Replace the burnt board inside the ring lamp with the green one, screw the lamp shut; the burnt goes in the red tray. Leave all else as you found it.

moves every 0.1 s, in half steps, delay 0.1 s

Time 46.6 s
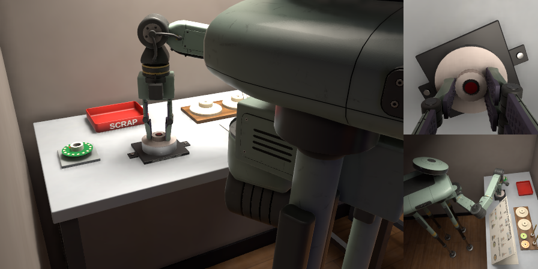C526 R472598459500600500597500526034e560557453

R500500498500392500500e499492498
R500500498500390500500e500500500
R500500498500388500500e500494498
R500500498500388500500e500504502
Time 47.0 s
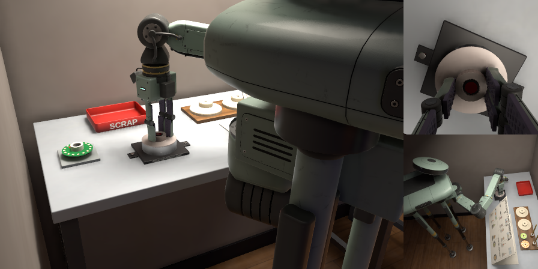C526 R472598459500600500539500592034e560556453

R500500498500392500500e500496498
R500500498500390500500e500506502
R500500498502390500500e500496498
R499500498502388500500e500504502
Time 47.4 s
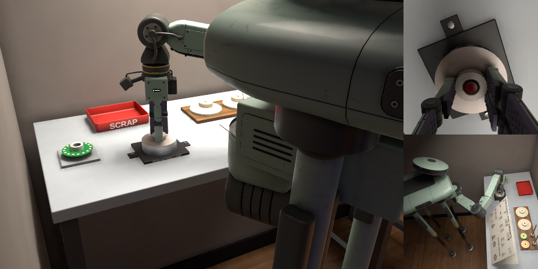C526 R472598460500600500460500592034e560556453

R499500498500390500500e500504502
R499500498500390500500e500506502
R499500498500390500500e500500500
R499500496500390500500e498502501
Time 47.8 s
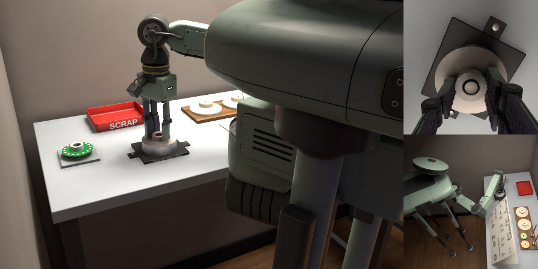C526 R472598460500600500411500545034e560557453

R499500496500388500500e500498500
R499500496500388500500e500502500
R501500496498392500500e498498500
R501500496498392500500e498502501
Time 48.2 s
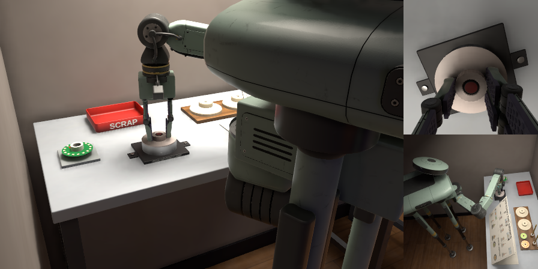C526 R472598460500600500410500457034e560557453

R501500496500388500500
R501500496500396498500e494520509
R501500496500434498500
R501500496499474498500e498496500
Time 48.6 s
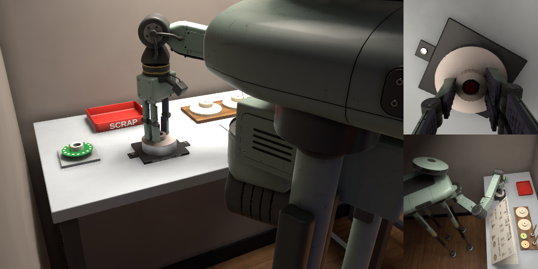C526 R472598460499600500454500411034e560560454

hold
hold
R501500496500502500512
R501500496500504500500
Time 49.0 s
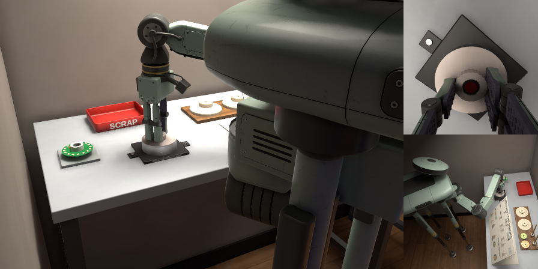C526 R472598460500600500459500409034e560559454

hold
R500500500500510498500
R500500500498546500500
R500500500500588500500
